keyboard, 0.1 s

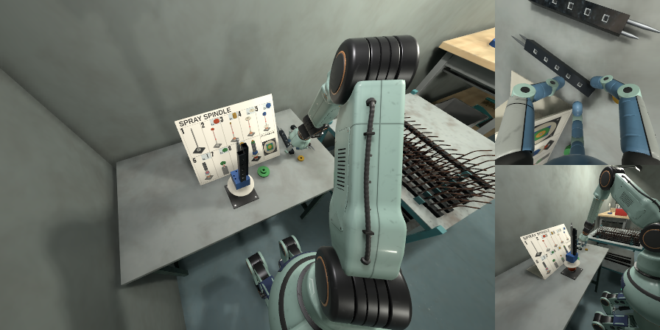R 223 685 578, -10 93 36, 25 37 -89, 46, tips 0 -31 147, 27 16 147, -27 16 146. Base. Camera 729, 0 83 56, 100 0 0

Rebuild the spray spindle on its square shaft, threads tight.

> d1 f4 s1
